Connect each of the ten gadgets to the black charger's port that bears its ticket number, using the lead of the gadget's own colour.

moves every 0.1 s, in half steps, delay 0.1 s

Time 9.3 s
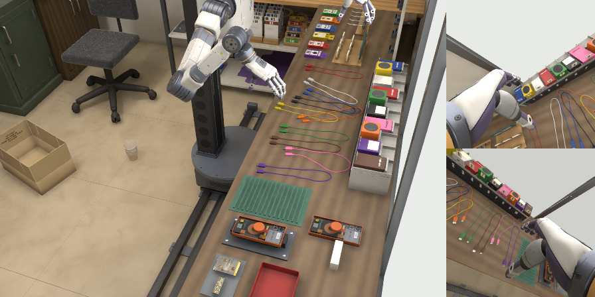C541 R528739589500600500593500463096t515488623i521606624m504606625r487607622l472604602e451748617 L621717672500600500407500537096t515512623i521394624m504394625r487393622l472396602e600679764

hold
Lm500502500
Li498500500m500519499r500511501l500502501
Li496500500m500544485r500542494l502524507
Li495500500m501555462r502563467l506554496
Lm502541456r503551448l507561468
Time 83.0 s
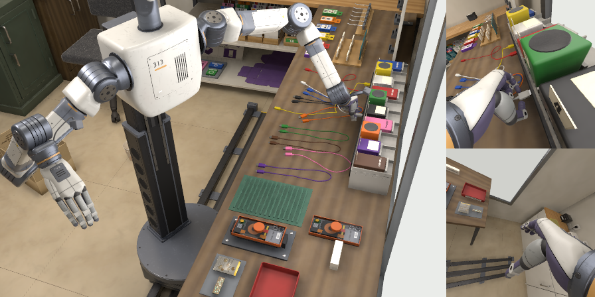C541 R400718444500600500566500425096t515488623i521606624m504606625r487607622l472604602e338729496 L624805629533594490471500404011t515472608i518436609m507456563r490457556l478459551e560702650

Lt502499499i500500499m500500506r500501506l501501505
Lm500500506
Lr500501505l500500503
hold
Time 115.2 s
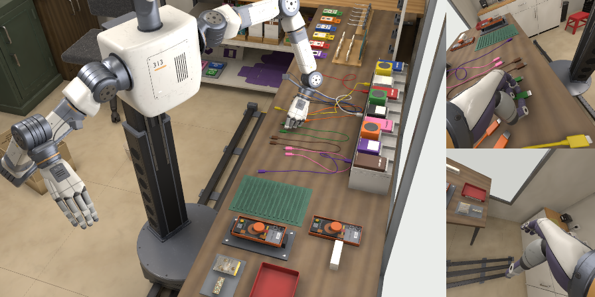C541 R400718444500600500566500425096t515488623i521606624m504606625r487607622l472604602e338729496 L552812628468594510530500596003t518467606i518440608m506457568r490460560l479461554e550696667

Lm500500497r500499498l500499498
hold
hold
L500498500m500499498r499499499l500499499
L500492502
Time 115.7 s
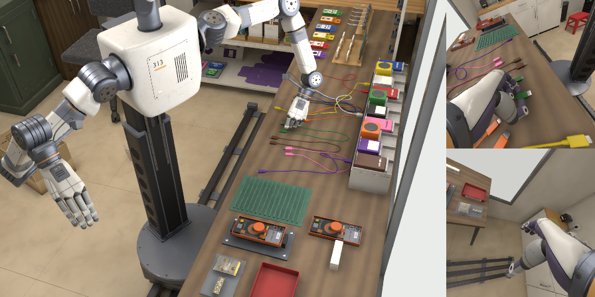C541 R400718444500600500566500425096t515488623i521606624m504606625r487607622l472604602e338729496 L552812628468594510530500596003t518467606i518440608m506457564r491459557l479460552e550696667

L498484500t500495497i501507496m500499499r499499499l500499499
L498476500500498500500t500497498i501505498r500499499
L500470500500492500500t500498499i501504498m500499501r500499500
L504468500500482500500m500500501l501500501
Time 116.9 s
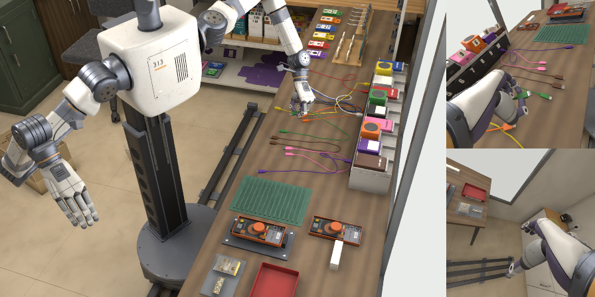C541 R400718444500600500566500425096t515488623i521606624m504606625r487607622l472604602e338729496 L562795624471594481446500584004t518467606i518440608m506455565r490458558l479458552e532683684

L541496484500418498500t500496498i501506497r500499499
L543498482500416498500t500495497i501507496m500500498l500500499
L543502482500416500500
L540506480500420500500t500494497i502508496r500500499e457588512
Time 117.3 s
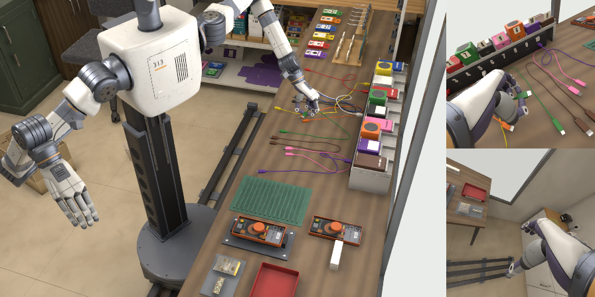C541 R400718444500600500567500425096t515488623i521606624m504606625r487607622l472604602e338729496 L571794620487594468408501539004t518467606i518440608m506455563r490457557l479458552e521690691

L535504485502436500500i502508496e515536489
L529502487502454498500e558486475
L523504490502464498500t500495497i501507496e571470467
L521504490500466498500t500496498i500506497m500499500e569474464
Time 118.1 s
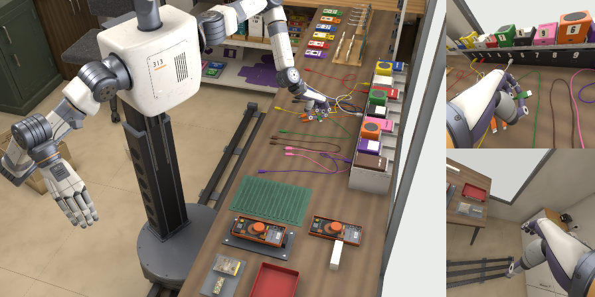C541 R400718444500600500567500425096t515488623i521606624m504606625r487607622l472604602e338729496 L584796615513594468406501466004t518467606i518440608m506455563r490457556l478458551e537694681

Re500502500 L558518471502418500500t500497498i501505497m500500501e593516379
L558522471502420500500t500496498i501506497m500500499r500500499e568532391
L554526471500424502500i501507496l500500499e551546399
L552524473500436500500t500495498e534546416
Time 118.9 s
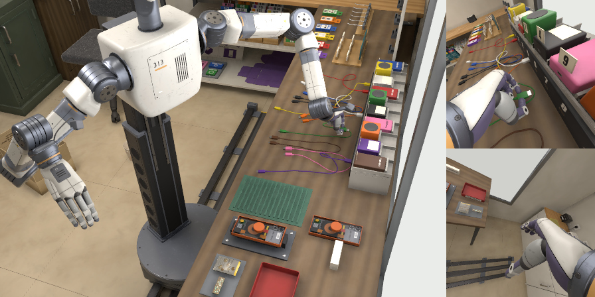C541 R400718444500600500567500425096t515488623i521606624m504606625r487607622l472604602e338729496 L606804605533594490468501405004t518467606i518440608m506455563r490457556l478458551e561705644

Lt499498499i501504498
Lm500500501l501500501
Lr500500501
hold
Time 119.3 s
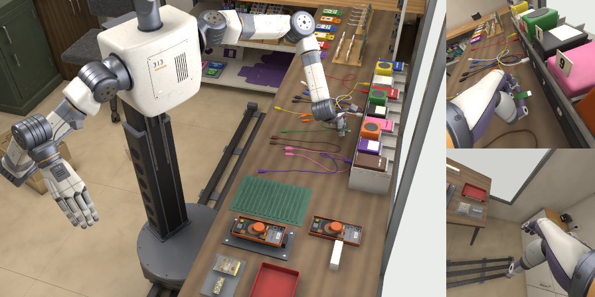C541 R400718444500600500567500425096t515488623i521606624m504606625r487607622l472604602e338729496 L607805605533594492471502404004t518467606i518440608m506455564r490457556l478458551e562707642

hold
hold
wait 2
L510500497
L519498492502496500500i501505497
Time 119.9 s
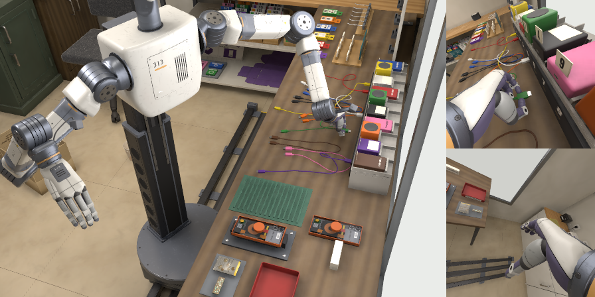C541 R400718444500600500566500425096t515488623i521606624m504606625r487607622l472604602e338729496 L607805605533594492471502404004t518467606i518440608m506455564r490457557l478458552e562707642

L525498488t500497498
L525500488502496500500m500500499r499500499l500500499
L523500492
L519500492
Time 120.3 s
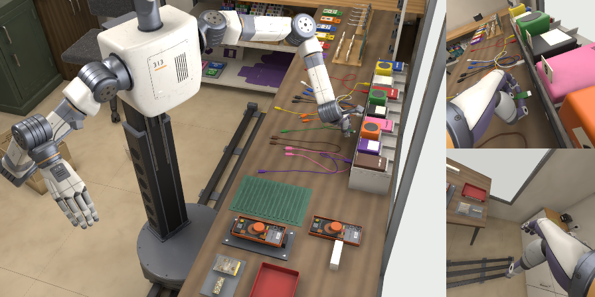C541 R400718444500600500566500425096t515488623i521606624m504606625r487607622l472604602e338729496 L612804603533594494474503404004t518467606i519440608m506455564r490457557l478458551e563708638

L514500495
L510500497
L506500497
L506500497
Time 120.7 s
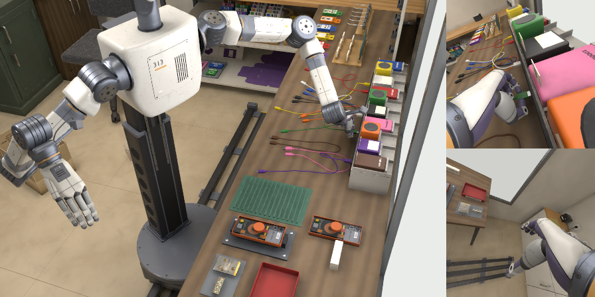C541 R400718444500600500567500425096t515488623i521606624m504606625r487607622l472604602e338729496 L615804602533594494474503404004t518467606i519440608m506455563r490458556l478458551e563708636

L506500497
Lt501496499i501507497r500499499
Lt501495498i501508496
Lt501494497i501509495
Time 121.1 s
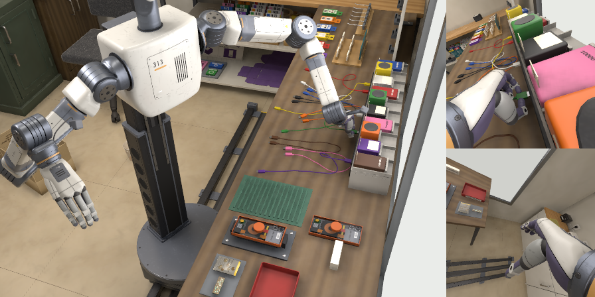C541 R400718444500600500567500425096t515488623i521606624m504606625r487607622l472604602e338729496 L615804602533594494474503404004t517467606i519440608m506455563r490457556l478458551e563709636

Lt502493497i502510495
L502500500500498500500t502487493i503515491r500500501
Lt503481490i504520487
L504500498500498500500t503481489
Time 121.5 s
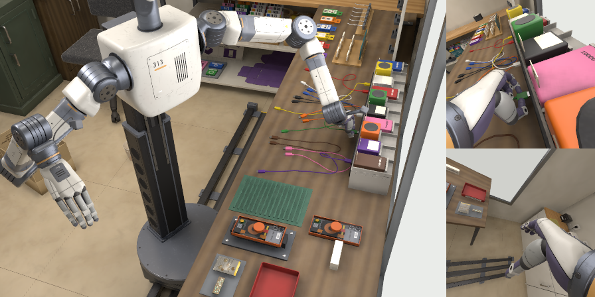C541 R400718444500600500567500425096t515488623i521606624m504606625r487607622l472604602e338729496 L615804602533594494474503403004t518467606i520440608m506455563r490457556l478458551e563709636

L504502498500498500500t503479488i503521486r500500499
L504500498500496500500
L506500497
hold
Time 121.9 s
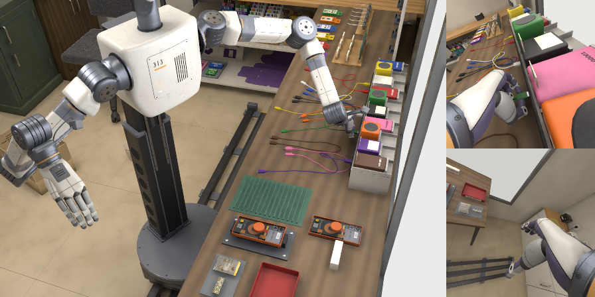C541 R400718444500600500566500425096t515488623i521606624m504606625r487607622l472604602e338729496 L615804602534594495476503403004t517467606i518440608m506455563r490457556l478458551e563709635

L508502497
L512502495500498500500
L514500495
L512500495500498498500
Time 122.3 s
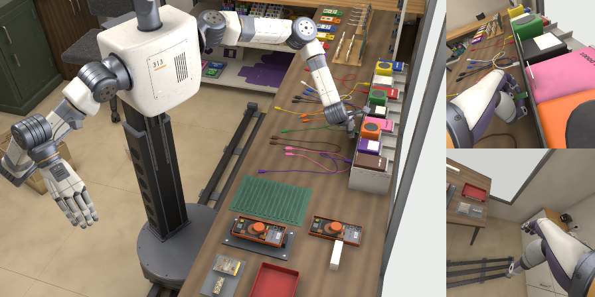C541 R400718444500600500567500425096t515488623i521606624m504606625r487607622l472604602e338729496 L616804601533594495477503403004t516467606i518440609m506455563r490457556l478458551e563709634

L513498493
L515500493498498500500
L515500493
L515500493500498500500
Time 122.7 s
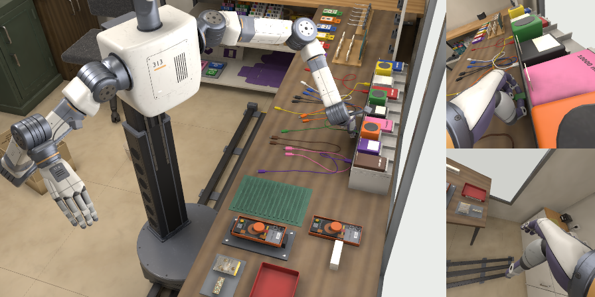C541 R400718444500600500567500425096t515488623i521606624m504606625r487607622l472604602e338729496 L617804601534594495479503402003t515467606i518440609m506455563r490457556l478458551e563710634

L513500493
L511500493500498500500
hold
Lt507480488
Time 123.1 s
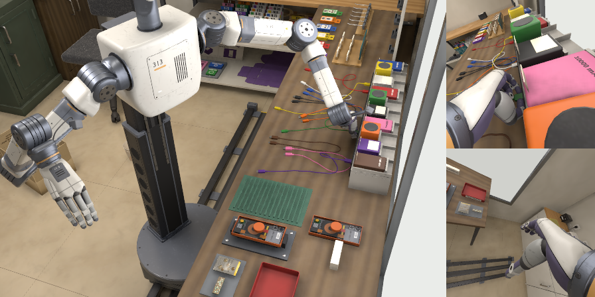C541 R400718444500600500567500425096t515488623i521606624m504606625r487607622l472604602e338729496 L618804601534594496480503402003t515466606i518440609m506455563r490457556l478458551e564710632

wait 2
L511500493
hold
L515498493
L517498490
hold
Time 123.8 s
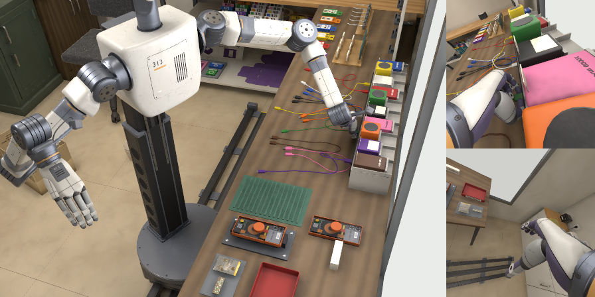C541 R399718444500600500567500425096t515488623i521606624m504606625r487607622l472604602e338729496 L618804601534594496480503402003t515466606i518440609m506455563r490457556l478458551e564710632

hold
L506498495t506484492i504517489
L498498498t502494498i501506497
Lt500501500i500499500
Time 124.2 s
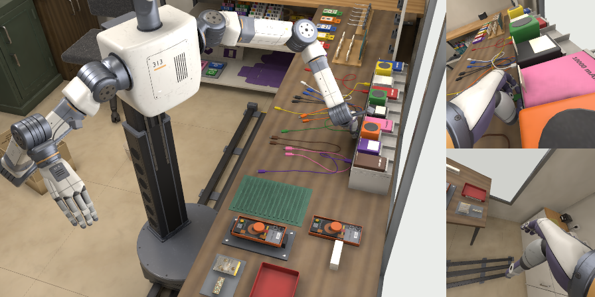C541 R400718444500600500566500425096t515488623i521606624m504606625r487607622l472604602e338729496 L618804601534594496480503402003t515466606i518440609m506455563r490457556l478458551e564710632

Lt500504501i500497500
Lt500506502i500495500
L498496498t501506500i500494499m500501505r500502504l500501504
L496488500t501503499i499495498m500500506r500501504l500501503
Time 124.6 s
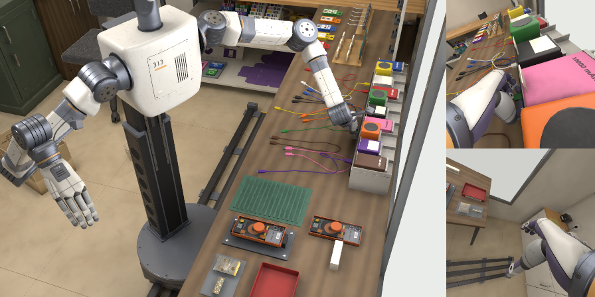C541 R400718444500600500566500425096t515488623i521606624m504606625r487607622l472604602e338729496 L618804600534594496480503402009t515470607i518437609m506455563r490457556l478458551e564710632

L492480505t502501499i500498499m500500506r500502507l501502506
L485476507500508500500i500501500m500500506l500500503
L475476510500518500500m500501505r500500503l500500503
L463472513500530500500i500501500r500500502l500500502
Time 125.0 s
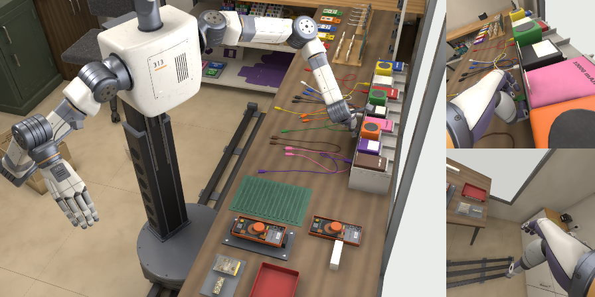C541 R400718444500600500566500425096t515488623i521606624m504606625r487607622l472604602e338729496 L617800601534594495478503403013t517473606i518433608m506456570r490459563l478460556e563708636

L451468515500544500500m500500502r500500502
L437466516498562500500
L429468517498574502500r500500502l501500501
L427474515498580502500
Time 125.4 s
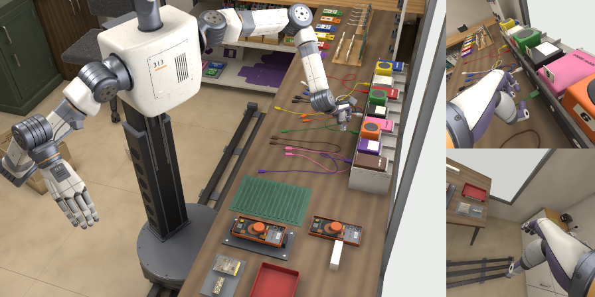C541 R400718444500600500567500425096t515488623i521606624m504606625r487607622l472604602e338729496 L607794603531594485449503414012t517473606i518434608m506457574r490459565l478460558e559701651

L427478511498582500500
L430484508500582500500l500501501
L432488506500584502500
L434492506498584502500e440462566
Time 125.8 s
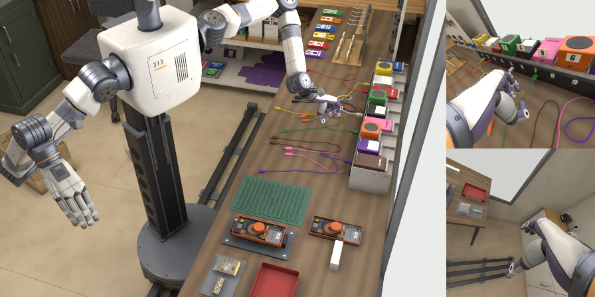C541 R400718444500600500566500425096t515488623i521606624m504606625r487607622l472604602e338729496 L591789605517594470410502456012t517473606i518434608m506456574r490459566l479461559e548692670

L434494506498586502500
L436498504498586502500
L438500504500584502500
L440504502500584502500
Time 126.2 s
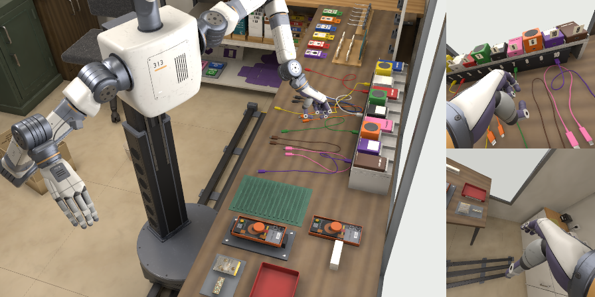C541 R400718444500600500566500425096t515488623i521606624m504606625r487607622l472604602e338729495 L577788606496594466401501516012t517473606i518434608m506456574r490459566l478461560e537684681

L442506501498586502500
L444510499498586502500
L444514501500586502500
L444518497500586502500
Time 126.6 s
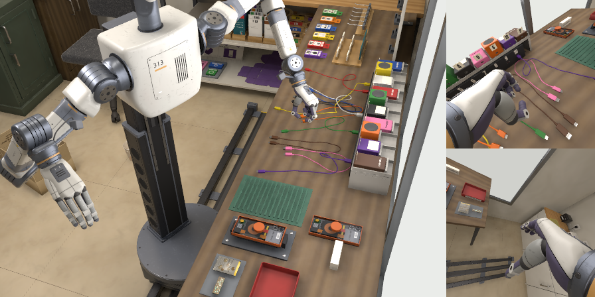C541 R400718444500600500567500425096t515488623i521606624m504606625r487607622l472604602e338729495 L563789606477594475428501570012t517473606i518434608m506456574r490459566l478461560e532684684

L445522495500586500500
L449528495500584500500
L453532496500580502500
L462536498500570502500
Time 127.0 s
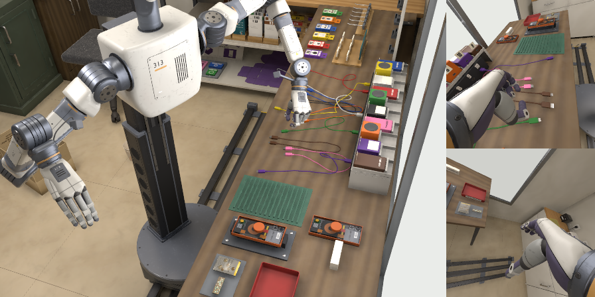C541 R400718444500600500566500425096t515488623i521606624m504606625r487607622l472604602e338729495 L551793606467594493481501598012t517473606i518434608m506456574r490459566l478461560e538688680

L474538496500556502500
L486534497502538500500
L492528497502524500500
L496514498500510500500
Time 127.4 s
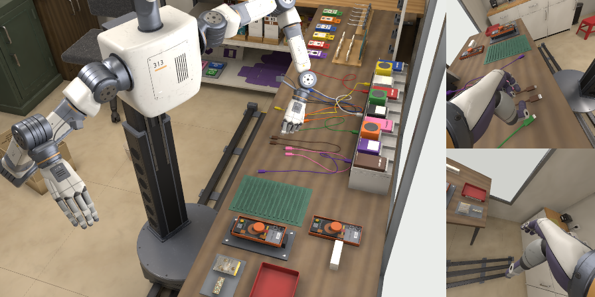C541 R400718444500600500566500425096t515488623i521606624m504606625r487607622l472604602e338729495 L545801606467594508523500597012t517473606i518434608m506456574r490459566l478461560e548693670

L500504500
L500500500500500500500
L500500500
hold
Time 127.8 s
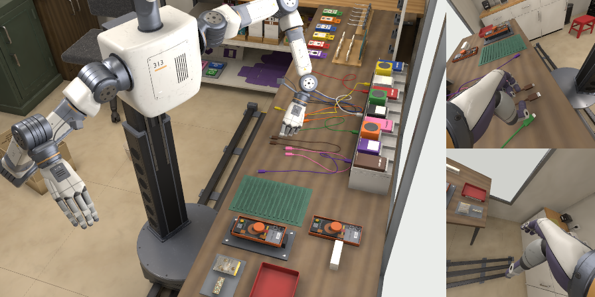C541 R400718444500600500567500425096t515488623i521606624m504606625r487607622l472604602e338729495 L545803606467594510528500596012t517473606i518434608m506456574r490459566l478461560e549694668

hold
L488514503
L474528506
L471532509
L478528506
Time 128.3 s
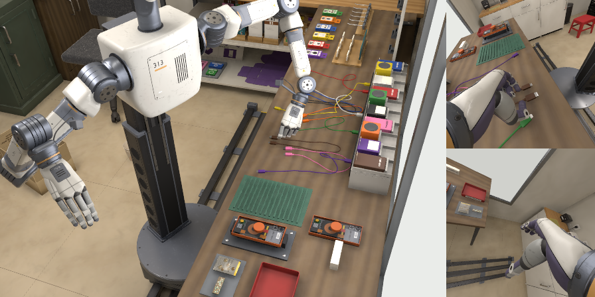C541 R400718444500600500566500425096t515488623i521606624m504606625r487607622l472604602e338729495 L542805607467594510528500596012t517473606i518434608m506456574r490459566l478461560e550695667

L488520503
L494514501
L498508500
L500508500
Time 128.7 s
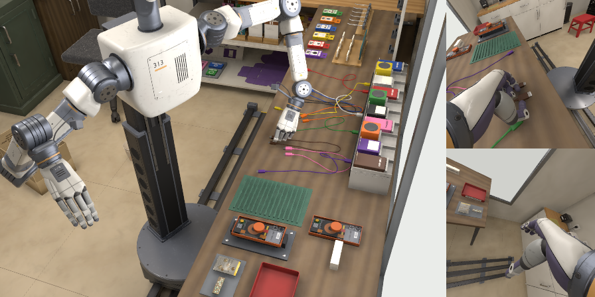C541 R400718444500600500566500425096t515488623i521606624m504606625r487607622l472604602e338729495 L539810607467594510528500596012t517473606i518434608m506456574r490459566l478461560e551697665

hold
hold
hold
Lt500495500i500504500
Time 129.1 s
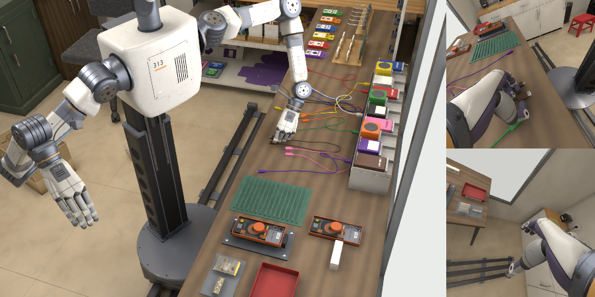C541 R400718444500600500567500425096t515488623i521606624m504606625r487607622l472604602e338729495 L539811607467594510528500596012t517473606i518434607m506456574r490459566l478461560e552697665

hold
Li500504501
Lt500498500i500504501
Li500505500
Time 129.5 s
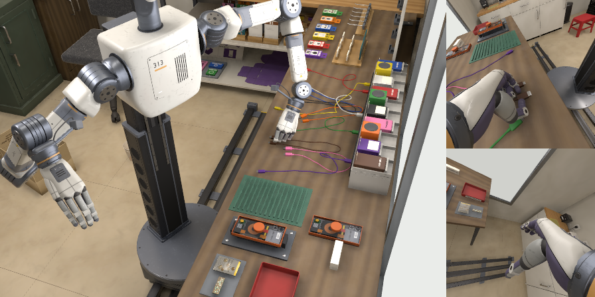C541 R400718444500600500566500425096t515488623i521606624m504606625r487607622l472604602e338729496 L539811607467594509528500596006t517468606i518438608m506456574r490459566l478461560e552697665

Lt500502500i500505500
Lt501504500i501505500
Lt500499499i500502499
Lt501494498i501504497m500500498r500500498l501499498
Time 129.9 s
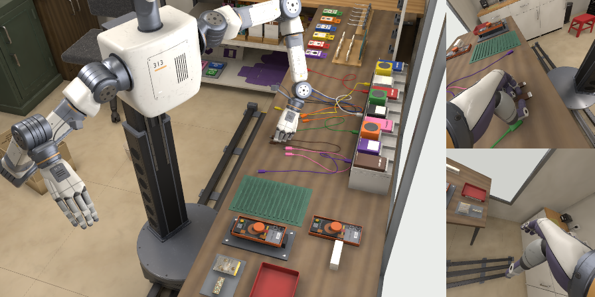C541 R400718444500600500566500425096t515488623i521606624m504606625r487607622l472604602e338729496 L539811607467594509528500596005t518470607i518443608m506456574r490459566l478461560e552697665

L500502502t501490496i501506496m500500497r500500497
Lm500500497l501499497
Lm500500497r500500497
Lm500500497r500500497l500500498
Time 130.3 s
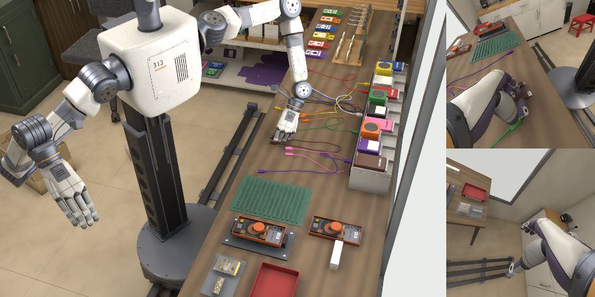C541 R400718444500600500566500425096t515488623i521606624m504606625r487607622l472604602e338729496 L539811608467594509528500596004t518468607i518441608m506456571r490459564l479460557e552697665

Lm500500497r500500497l500500498
hold
Lm500500497r500500497l500499498
hold
Lt500493496m500500497r500499497l500499498
